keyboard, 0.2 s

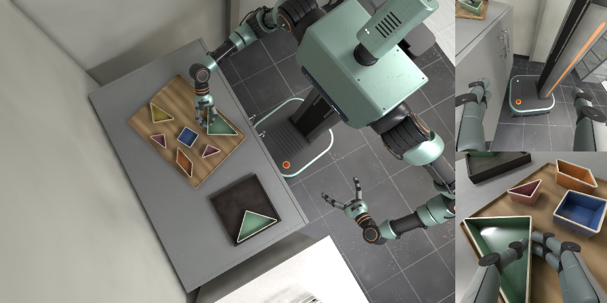R -87 1360 362, 10 70 -70, -99 8 -6, 2, tips 0 -11 146, 12 9 147, -12 8 146. L 483 1343 72, -33 53 78, 87 -14 47, 126, tips 0 75 145, 12 -74 147, -12 -74 147. Base. Camera 1393, 0 99 17, 100 0 0

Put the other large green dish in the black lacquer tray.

R> r20 w1 x1 thumb 0 21 -15 index 0 -18 -10 middle 0 -17 -9
